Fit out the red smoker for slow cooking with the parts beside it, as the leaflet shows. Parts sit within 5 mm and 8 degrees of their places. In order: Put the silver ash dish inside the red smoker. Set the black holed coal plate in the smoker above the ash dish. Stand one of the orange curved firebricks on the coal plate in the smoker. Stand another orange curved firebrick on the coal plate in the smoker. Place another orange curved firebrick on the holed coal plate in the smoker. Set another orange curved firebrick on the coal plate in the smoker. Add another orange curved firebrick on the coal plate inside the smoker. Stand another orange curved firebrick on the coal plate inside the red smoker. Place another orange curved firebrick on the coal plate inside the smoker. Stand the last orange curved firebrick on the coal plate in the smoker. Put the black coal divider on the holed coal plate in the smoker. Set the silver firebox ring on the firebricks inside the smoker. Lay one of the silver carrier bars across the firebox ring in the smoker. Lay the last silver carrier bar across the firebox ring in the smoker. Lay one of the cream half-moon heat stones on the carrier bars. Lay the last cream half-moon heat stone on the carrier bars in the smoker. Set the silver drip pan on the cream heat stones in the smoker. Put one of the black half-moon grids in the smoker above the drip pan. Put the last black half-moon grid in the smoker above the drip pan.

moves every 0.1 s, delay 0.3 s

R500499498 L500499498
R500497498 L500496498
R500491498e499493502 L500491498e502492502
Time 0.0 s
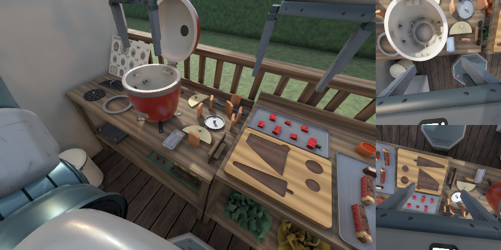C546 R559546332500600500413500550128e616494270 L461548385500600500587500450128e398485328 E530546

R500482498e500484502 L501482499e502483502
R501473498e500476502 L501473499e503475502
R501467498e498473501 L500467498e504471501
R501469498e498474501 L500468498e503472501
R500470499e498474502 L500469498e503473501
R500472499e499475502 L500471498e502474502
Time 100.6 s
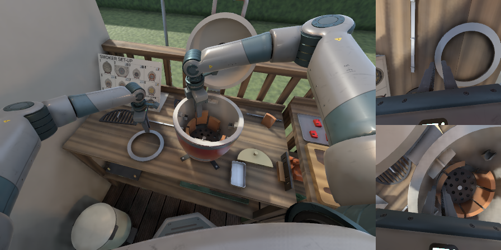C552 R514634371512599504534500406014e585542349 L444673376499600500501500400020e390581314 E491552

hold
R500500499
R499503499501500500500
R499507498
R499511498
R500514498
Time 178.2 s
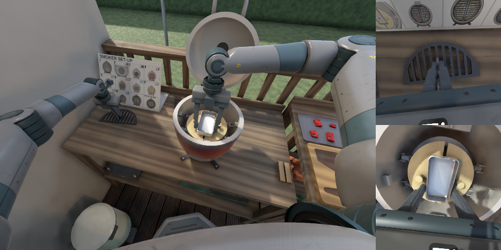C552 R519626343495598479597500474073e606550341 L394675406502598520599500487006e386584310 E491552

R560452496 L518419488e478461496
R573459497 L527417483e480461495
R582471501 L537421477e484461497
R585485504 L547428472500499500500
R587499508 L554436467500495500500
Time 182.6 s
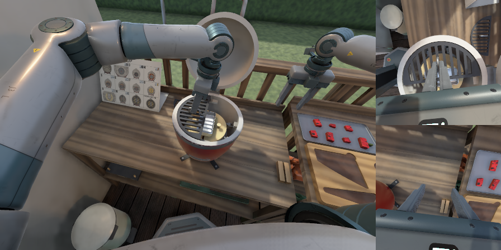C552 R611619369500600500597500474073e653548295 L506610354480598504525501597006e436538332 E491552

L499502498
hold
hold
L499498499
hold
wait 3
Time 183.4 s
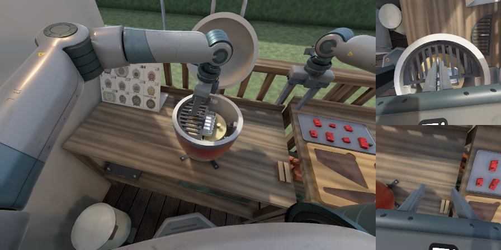C552 R611619369500600500597500474073e653548295 L507613354481598504525501597006e437541332 E491552

hold
hold
hold
L499499498500500500512
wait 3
L499497499
L499486499
L494475499501501499500
L480468501500502497500
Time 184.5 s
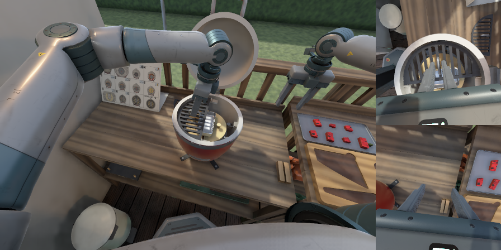C552 R611619369500600500597500474073e653548295 L507613354480598504525501597018e437541332 E491552

L462470504499504494500
L442477511498507491500
L430486515497510489500
L430494517496510489500e423509481
L437498516497509490500
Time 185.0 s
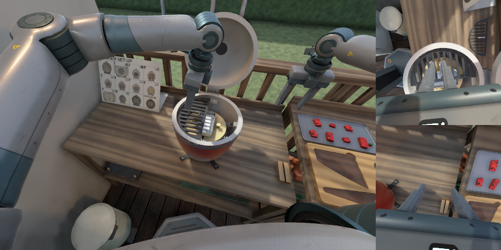C552 R611619369500600500597500474073e653548295 L499603355485599504528500596018e429536331 E491552

L450500514497506493500
L461501511498504496500
L471502509499502498500
L478502507
L486501504
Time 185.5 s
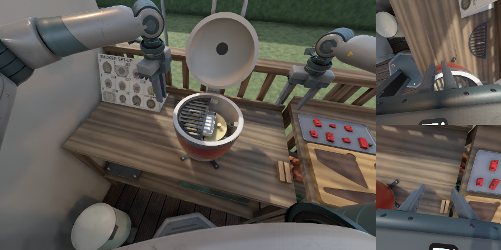C552 R612619369500600500597500474073e654548295 L473601362500600501540499592018e399539323 E491552

hold
hold
hold
hold
hold
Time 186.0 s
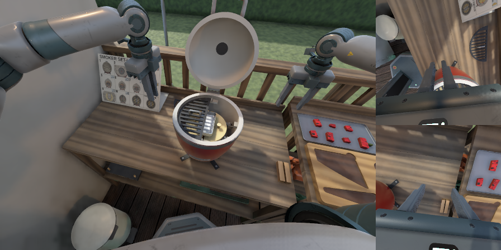C552 R612619369500600500597500474073e654548295 L466602365501600500541499591018e392541321 E491552

B500500499
B500500492
B500500480
B500500466
B500501454
B500501443
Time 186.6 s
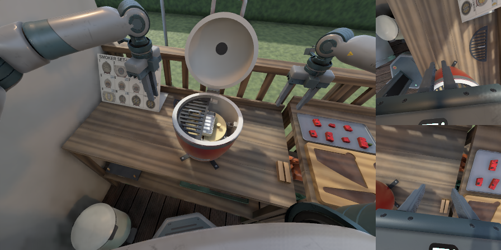C552 R612619369500600500597500474073e654548295 L466602365501600500541499591018e393541320 E491552

B500501434
B500500428
B500500424
B500501422
B500501423
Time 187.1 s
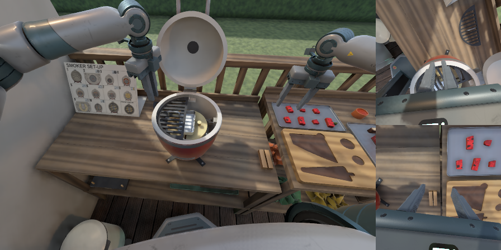C552 R612619369500600500597500474073e654548295 L466602365501600500541499591018e393541320 E491552

B500501427
B500500434
B499501442
B499500453
B500500464
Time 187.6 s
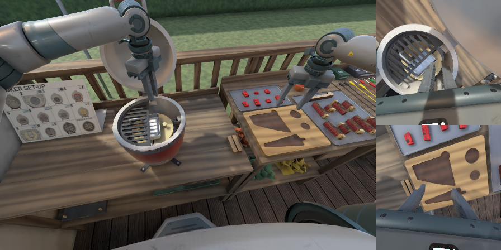C552 R612619369500600500597500474073e654548295 L466602365501600500541500591018e392541321 E491552

B500500478
hold
L498500499
hold
hold
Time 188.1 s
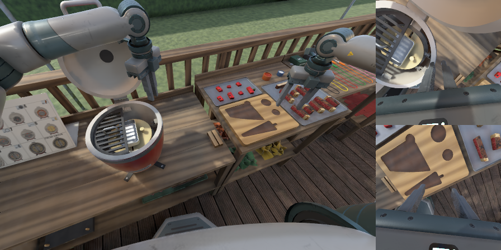C552 R611619369500600500597500474073e653548295 L466602365500600500541500591018e392541321 E491552

hold
hold
hold
hold
E503500
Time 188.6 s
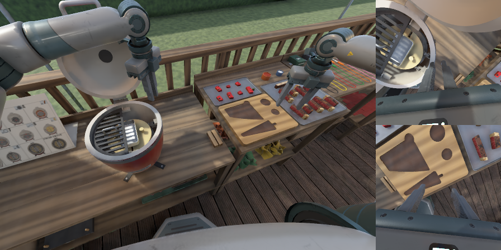C552 R612619369500600500597500474073e654548295 L466602365501600500541499591018e393541321 E491552

E521500
E551500
E582500
E599500
E594500
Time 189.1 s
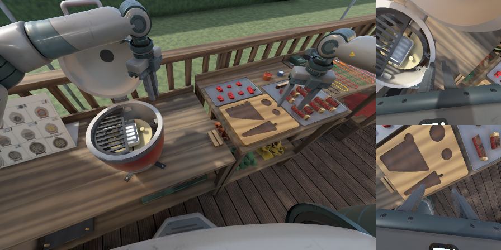C552 R614619367500600500596500472073e655548292 L468602365501600500542499591018e394541323 E492552

E568500
hold
hold
hold
hold
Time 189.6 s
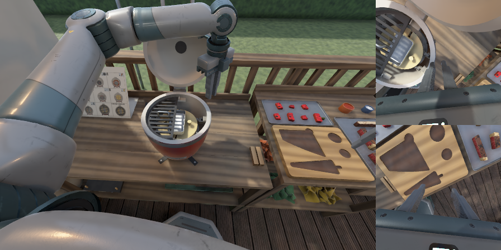C552 R661619306500600500575500434073e666548221 L528602367501600500577499564018e443541359 E517552

hold
hold
L487497502500503500540
L473494505500507500540
L454490509500513500531
L439487512500518500500
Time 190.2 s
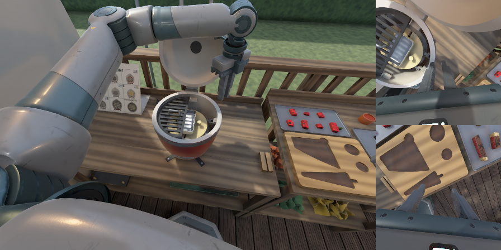C552 R665619297500600500572500430073e665548212 L536602365501600500580499560018e450541362 E520552

L428485514500525500500
L422484515500530500500e430496489
L420485516501534500500
L420486517501536501500
L422491519502538501500
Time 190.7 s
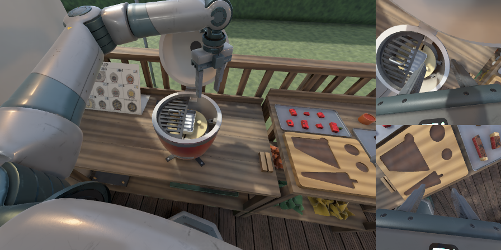C552 R665619297500600500572500430073e665548212 L517598369501600500591499542070e432541361 E520552

L424496522503540501500
L426506525504541500500
L430516528504542500500
L439529531505542499500e454517474
L450541534505542499500
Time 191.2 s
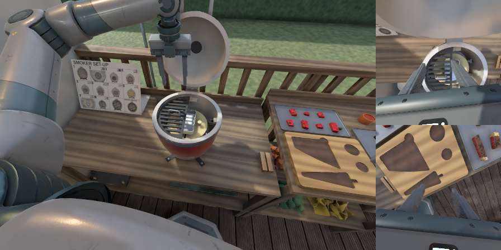C552 R665619297500600500572500430073e666548212 L484593377502600502600499490070e402541353 E520552

L464552536505542498500
L476560536504543497500
L486565536504542496500
L493567537504541496500
L501568537503540496500e519527511
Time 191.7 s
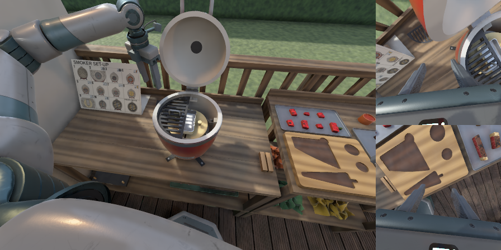C552 R665619298500600500572500430073e666548212 L460606391507600506575499434070e383549343 E520552

L509568538503539496500
L518567539502537495500
L524565539502534496500
L527559535502529496500
L526551530502524497500
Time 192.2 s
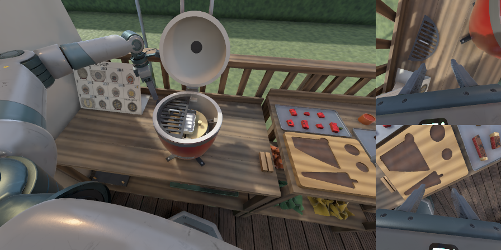C552 R665619298500600500572500430073e666548212 L457635407515599502524498403070e387561344 E520552

L522540523501517498500
L518531518501512499500
L514523514501508500500
L511518510502506500500
L506510506
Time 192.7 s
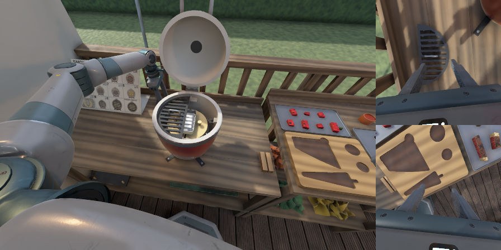C552 R665619297500600500572500430073e666548212 L466659421520598495483499402070e408575353 E520552

L502505502501502500500
hold
hold
L500499499
hold
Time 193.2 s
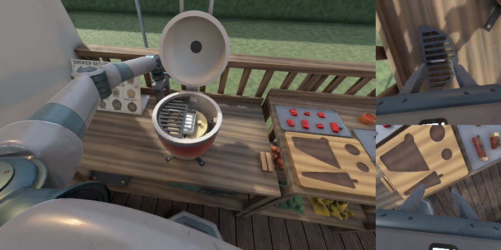C552 R665619297500600500572500430073e665548212 L470667426520598495474500403070e419579355 E520552

hold
hold
L500499499
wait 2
L502506499
L504514498
L506520497e517509501
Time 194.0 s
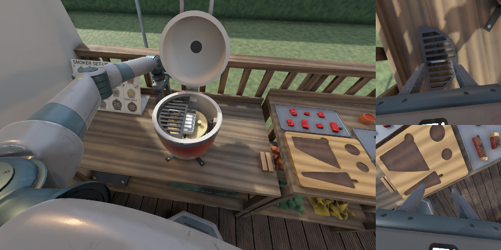C552 R665619297500600500572500430073e666548212 L470667426520598495474500404070e419579355 E520552

L506522497
L505519498
L503516498
hold
L500504499
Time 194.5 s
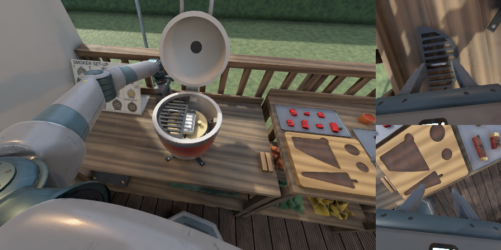C552 R665619297500600500572500430073e666548212 L472673425520598494474500403070e423582355 E520552

L499500499
hold
hold
hold
L499499499500500500460
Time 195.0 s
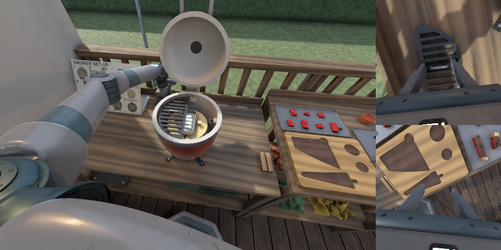C552 R665619297500600500572500430073e666548212 L473678425520598494474500404070e425585355 E520552

L499499499500500500460
L499499499500500500460
L500499499500500500490
L500492499500500500490
L500481499500500500490
L498464497
L494447492500499500500
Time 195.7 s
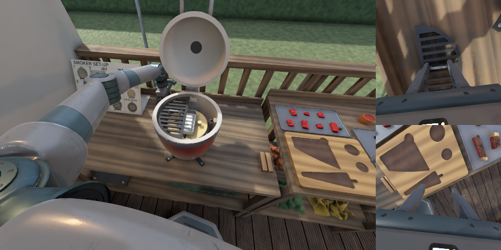C552 R665619297500600500572500430073e666548212 L473678425520598494474500403050e425585355 E520552

L487434485500495500500e457466497
L481426479500487500500e446461492
L475425472500479499500e439462486
L472427467499473499500e439465480
L472430463499470499500e442467476
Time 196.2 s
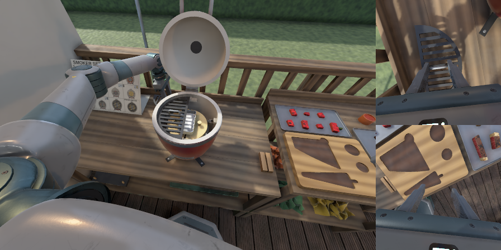C552 R665619297500600500572500430073e665548211 L472663423519598495475500403050e416577354 E520552

L473433461499467499500e447469474
L477436457499464499500
L480438454499462500500
L484440450499462500500
L486443447500462500500
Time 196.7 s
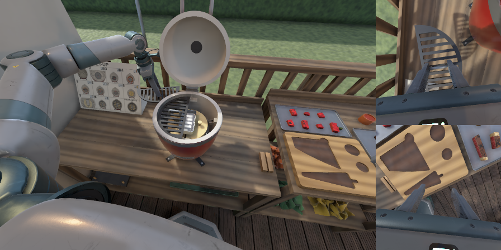C552 R665619297500600500572500430073e666548212 L460631408520598504519501402050e389561346 E520552

L491446444500461499500
L497449441499461499500
L508453440499462499500e495480495
L522459441499464500500e511480510
L540468446499467500500e530479526
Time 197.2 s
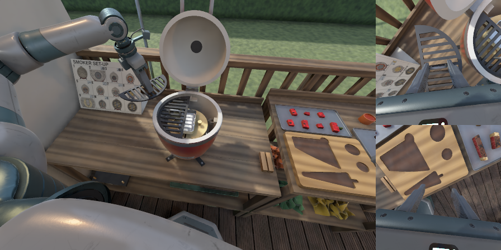C552 R665618297500600500572500430073e666548212 L454607387514598515569501428050e373551334 E520552

L556479452499469500500
L568490461500474500500
L575498469500480500500
L578505475500487499500
L578510478e584497537
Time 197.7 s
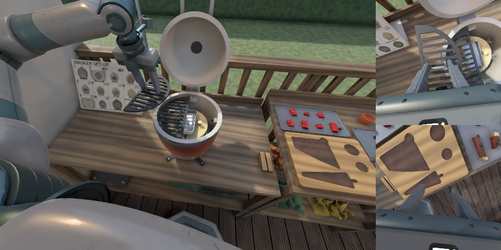C552 R665619298500600500572500430073e666548213 L468594365506598520596500471050e379544339 E520552

L572514480e577502529
L563517483e569504521
L549518487
L535520491
L521519494
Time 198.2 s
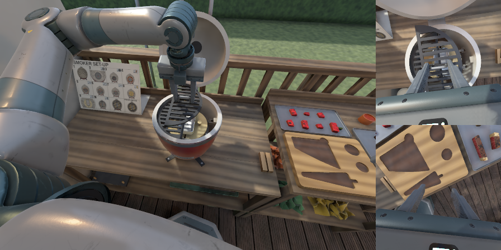C552 R665619297500600500572500430073e665549212 L500598355502598520599500487050e413541357 E520552

L510519497
L503514498
hold
hold
L499498499
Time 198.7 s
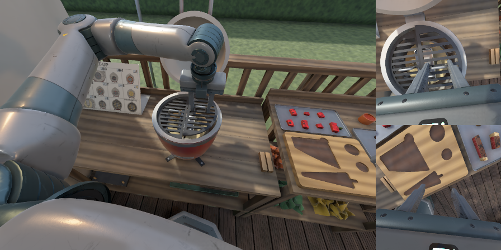C552 R665619297500600500572500430073e665548212 L513607352503598520599500486050e429545361 E520552

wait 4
L498498499
hold
hold
L498500499
L498502499500500501500
L498505499
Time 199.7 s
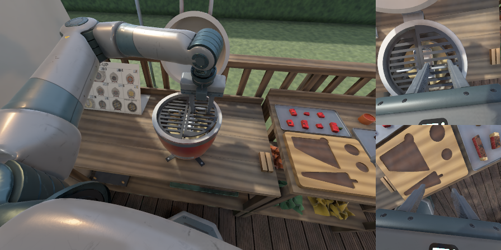C552 R665619297500600500572500430073e665548212 L513608352503598520599500486050e429547361 E520552

L498507499
L498509499
L498510499
L499511499
L499510499
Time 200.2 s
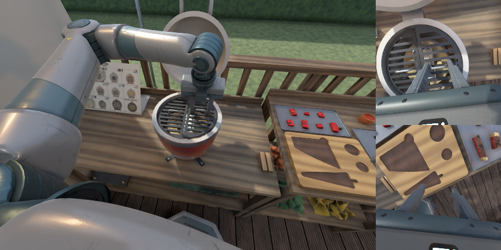C552 R665619297500600500572500430073e665548212 L513611352502598520599501486050e429548361 E520552

L499506499
hold
hold
L499498499
hold
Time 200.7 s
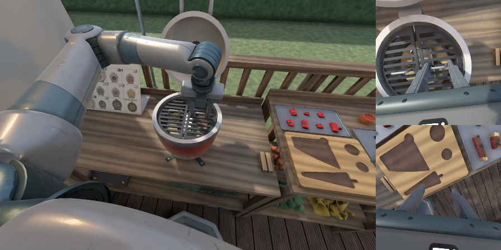C552 R665619297500600500572500430073e665548212 L513615352502598520599501486050e429551361 E520552

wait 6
L499498499500500500532
L499499499
hold
hold
hold
L498492500
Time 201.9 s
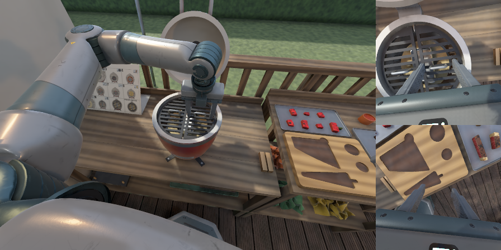C552 R665619298500600500572500430073e665548212 L513615352502598520599501486082e430551362 E520552

L498480500
L494467501
L487459503
L470460508499500500500
L450466516498500500500
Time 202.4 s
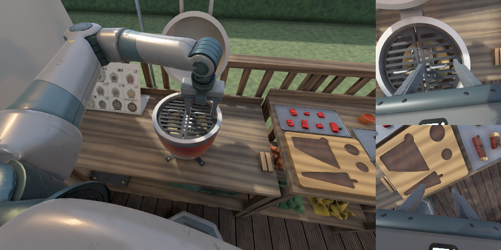C552 R665619297500600500572500430073e665548212 L513611352502598520599501486082e430550361 E520552

L433478522496500500500
L424490527495500501500
L422501529494500501500e424505469
L423508531494500501500
L424513531494500501500
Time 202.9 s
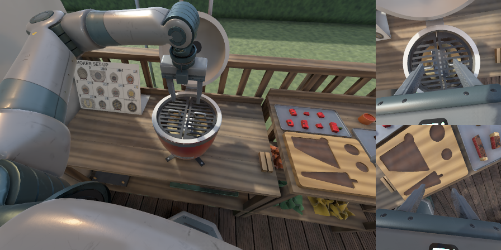C552 R665619298500600500572500430073e665548212 L495598358502598517599500486082e413542358 E520552

L424515531494500501500
L423517531494500501500
L423519530495500501500
L424521528495500501500
L425523526496500502500e469507472
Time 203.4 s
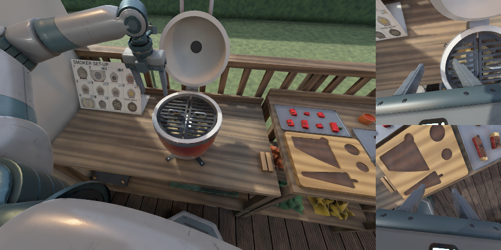C552 R665619298500600500572500430073e666548212 L463602371502600508599500485082e384546343 E520552

L431524522497500502500e475505475
L439523517498500501500e479505477
L451521512e484505482
L461517509
L471513506
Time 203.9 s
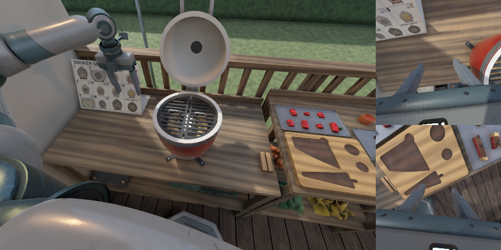C552 R665619298500600500572500430073e666548212 L435610382501600501599499485082e368551329 E520552

L478511504
L485507502
L492503501
hold
hold
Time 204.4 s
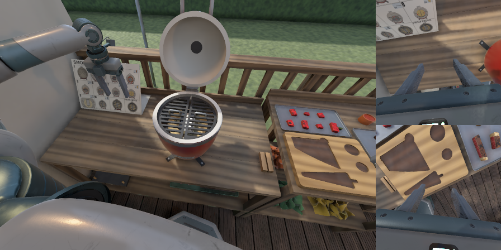C552 R665619298500600500572500430073e666548212 L417618387501600500599499485082e362552322 E520552

hold
hold
hold
L501499499
hold
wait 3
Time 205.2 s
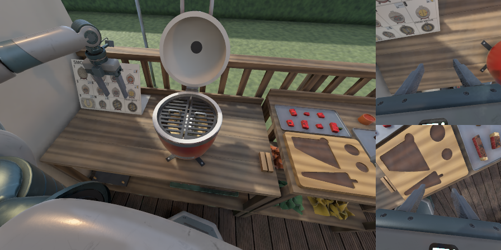C552 R665619298500600500572500430073e666548213 L416619387500600500599500485082e361553321 E520552

hold
hold
hold
hold
hold
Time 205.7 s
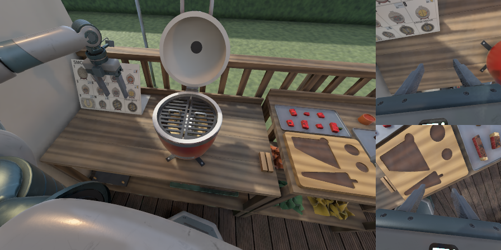C552 R665619298500600500572500430073e666548213 L417619387500600500599500485082e361553322 E520552

hold
hold
hold
hold
hold
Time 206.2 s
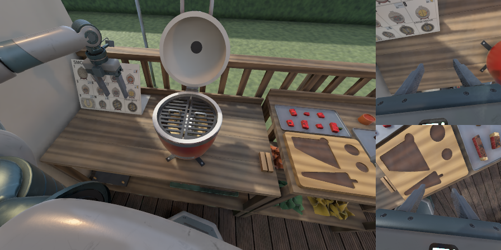C552 R665619298500600500572500430073e666548213 L417619387500600500599500485082e361553322 E520552

done
